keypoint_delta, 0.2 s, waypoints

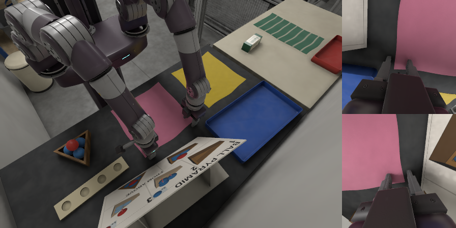R -89 685 248, -2 100 2, 62 3 -78, 44. L 89 685 394, -2 100 1, -62 -2 78, 43. Base. Camera 698, 0 85 53, 100 0 0

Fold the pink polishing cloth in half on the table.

R496503504506500493493500510 L496503506505499494491500509 B500500501
